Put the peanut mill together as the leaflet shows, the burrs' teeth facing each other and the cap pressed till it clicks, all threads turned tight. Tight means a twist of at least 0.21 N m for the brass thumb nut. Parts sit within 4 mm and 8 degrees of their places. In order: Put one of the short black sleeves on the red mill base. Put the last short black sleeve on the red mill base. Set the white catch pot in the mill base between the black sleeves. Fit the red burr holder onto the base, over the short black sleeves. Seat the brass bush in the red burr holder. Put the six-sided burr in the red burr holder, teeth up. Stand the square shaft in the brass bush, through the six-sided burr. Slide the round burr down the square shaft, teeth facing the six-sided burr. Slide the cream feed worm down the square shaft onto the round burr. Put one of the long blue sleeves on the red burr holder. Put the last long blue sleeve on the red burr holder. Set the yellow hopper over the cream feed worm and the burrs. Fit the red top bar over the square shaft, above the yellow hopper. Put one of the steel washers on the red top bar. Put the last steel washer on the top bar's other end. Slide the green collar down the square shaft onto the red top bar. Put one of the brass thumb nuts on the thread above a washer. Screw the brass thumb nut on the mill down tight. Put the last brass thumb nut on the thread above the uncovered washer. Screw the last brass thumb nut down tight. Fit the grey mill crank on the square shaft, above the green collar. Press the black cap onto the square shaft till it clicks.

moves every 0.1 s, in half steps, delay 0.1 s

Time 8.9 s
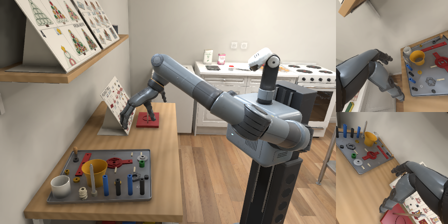C523 R487625575500600501409500459096t517487622i529606624m506607625r482607621e569635616 L477601459500600500591500541096t517513622i529394623m506393625r482393621e565577413

hold
R500496500 L500496500
R500486500e500488500 L500486500e500488500
R500474500e502474499 L500474500e500474500
R502462499e502462499 L502462499e500462500
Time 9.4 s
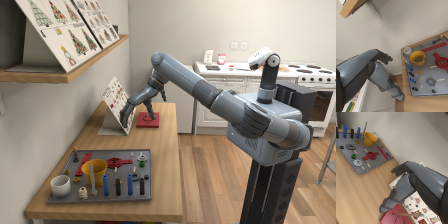C523 R487623575500600501409500459096t517487622i529606624m506607625r482607621e569634616 L477598459500600500591500541096t517513622i529394623m506393625r482393621e565576413

R502454499e498456501 L503454501e501456502
R502448499e496454500 L501448502e500454504
R500454500e497458499 L500454500e499458503
R498460501e500460500 L500458500e500460500
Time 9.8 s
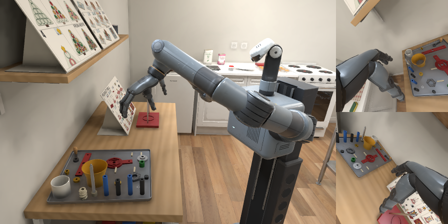C523 R487612574500600501409500459096t517487622i529606624m506607625r482607621e569625616 L477588459500600500591500541096t517513622i529394623m506393625r482393621e565567414

R500460500e500460500 L499460498e502460499
R502458499e500460500 L499460498e500460500
R502458499e500458500 L502458499e500460500
R500462500e503462501 L502462499e501460497
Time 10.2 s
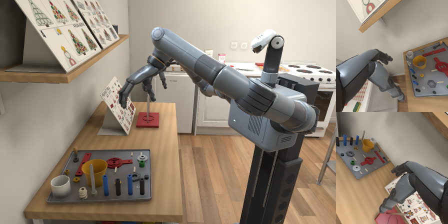C523 R487603575500600501409500459096t517487622i529606624m506607625r482607621e568616616 L477579459500600500591500541096t517513622i529394623m506393625r482393621e565558414

R500460500e502460499 L500460500e502458499
R500458500e500458500 L500458500e500458500
R500458500e500458500 L500458500e500460500
R500460500e500460500 L500460500e500460500
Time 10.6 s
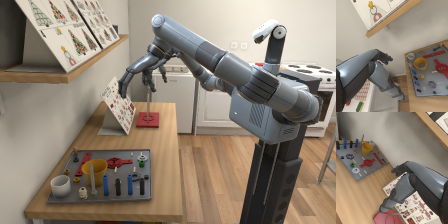C523 R487594575500600501409500459096t517487622i529606624m506607625r482607621e569607616 L477570459500600500591500541096t517513622i529394623m506393625r482393621e566548414

R500460500e500460500 L500460500e500460500
R500464500e503462501 L502464499e501462497
R502474499e507468500 L502474499e500466496
R502486499e506480499 L500486500e500478496
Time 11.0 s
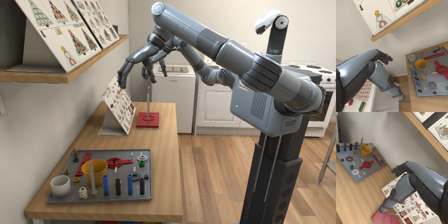C523 R487586575500600501409500459096t517487622i529606624m506607625r482607621e569598616 L477562459500600500591500541096t517513622i529394623m506393625r482393621e566540414

hold
hold
hold
hold
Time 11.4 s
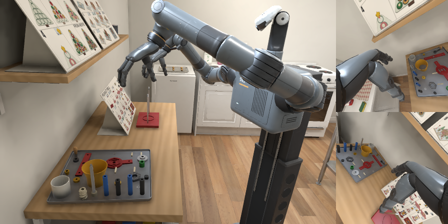C523 R487585575500600501409500459096t517487622i529606624m506607625r482607621e570596616 L477561459500600500591500541096t517513622i529394623m506393625r482393621e565537413

hold
B500500498
B500500493
R500498500 B500500485
B500500476
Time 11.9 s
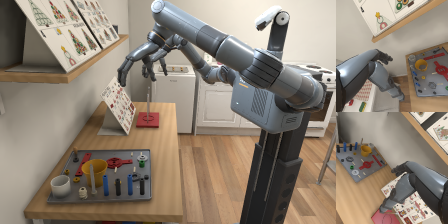C523 R488585575500600501408500460096t517487622i529606623m506607625r482607621e570595616 L477561460500600500591500541096t517513622i529394623m506393625r482393621e565537413

R500500504 L500498504 B500500469
B500500462
R502500503 B500500456
B500500449
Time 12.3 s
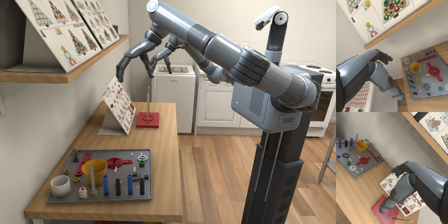C523 R494585587500600501405500468096t517487622i529606623m506607625r482607621e580595620 L473561473500600500595500532096t517513622i529394623m506393625r482393621e557537419

B500500443
L501500502 B500500438
B500500434
R502500503 B500500430
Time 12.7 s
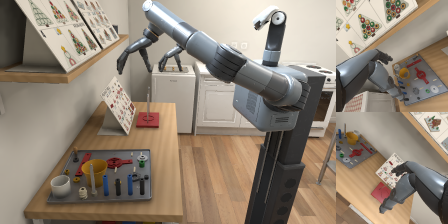C523 R510585608500600501401500485096t517487622i529606623m506607625r482607621e601596626 L470561499500600500599500516096t517513622i529394623m506393625r482393621e543537431

L501498502 B500500426
B500500422
R502498499 B500500419
B500500418
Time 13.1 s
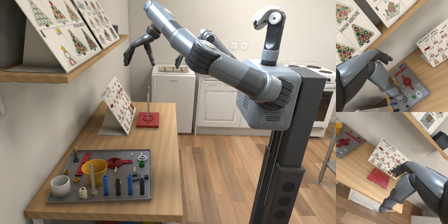C523 R536585630500600500400500507096t517487622i529606623m506607625r482607621e629596627 L472561533500600500600500493096t517513622i529394623m506393625r482393621e529537451

B500500417
B500500417
B500500417
B500500419
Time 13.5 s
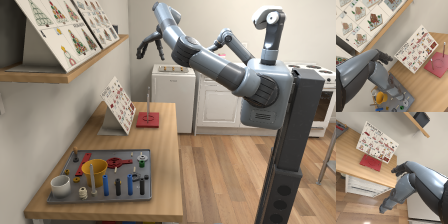C523 R571585647500600500405500532096t517487622i529606623m506607625r482607621e659596621 L484561569500600500595500468096t517513622i529394623m506393625r482393621e518537476

B500500421
B500500424
B500500427
B500500431
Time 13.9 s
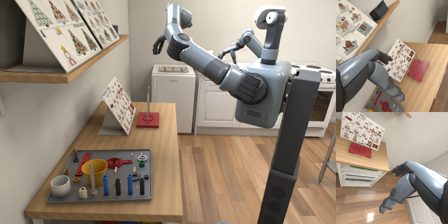C523 R606585655500600500416500554096t517487622i529606623m506607625r482607621e686596609 L504561600500600500585500447096t517513622i529394623m506393625r482393621e514537501

B500500436
B500500441
B500500448
B500500454
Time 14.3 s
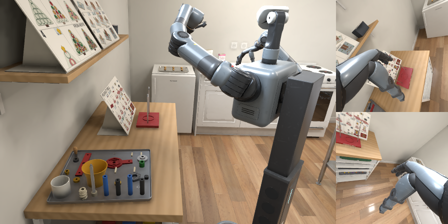C523 R637585655500600500428500569096t517487622i529606623m506607625r482607621e705596594 L525561622500600500572500431096t517513622i529394623m506393625r482393621e516537522

R496500498 B500500460
L496500498 B500500467
R497498499 B500500475
B500500483
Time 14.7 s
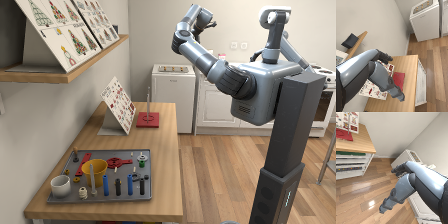C523 R655585652500600500437500578096t517487622i529606623m506607625r482607621e716596583 L541561633500600500563500422096t517513622i529394623m506393625r482393621e519537535

R496498500 L496500498 B500500491
B503500497
R497500499 B513500500
B528500500
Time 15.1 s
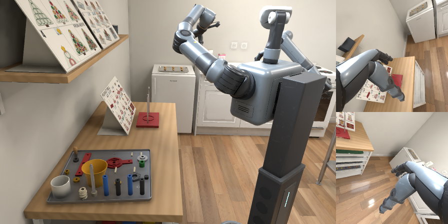C523 R660585651500600500440500580096t517487622i529606623m506607625r482607621e718595580 L545560635500600500560500420096t517513622i529394623m506393625r482393621e520537539

B541500500
B549500500
B550500500
B544500500
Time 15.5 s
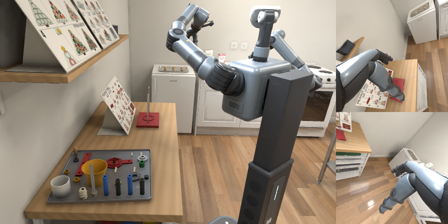C523 R651585664500600500440500580096t517487622i529606623m506607625r482607621e709595593 L535560648500600500560500420096t517513622i529394623m506393625r482393621e510537552

B531500500
B514500500
hold
hold
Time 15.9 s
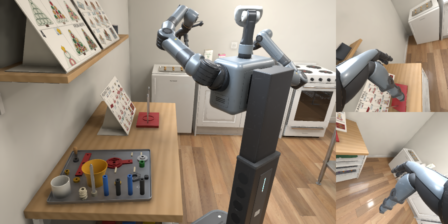C523 R640586677501600499440501580096t517487622i529606623m506607625r482607621e700595604 L525562662501600499560499420096t517513622i529394623m506393625r482393621e501537563

hold
hold
hold
hold
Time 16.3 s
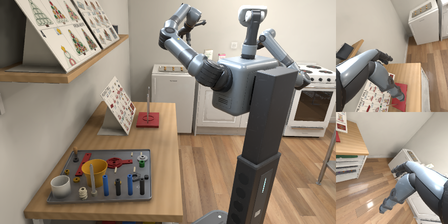C523 R643584674500600500440500580096t517487622i529606623m506607625r482607621e701595604 L528560658500600500560500420096t517513622i529394623m506393625r482393621e502537563

hold
hold
hold
hold
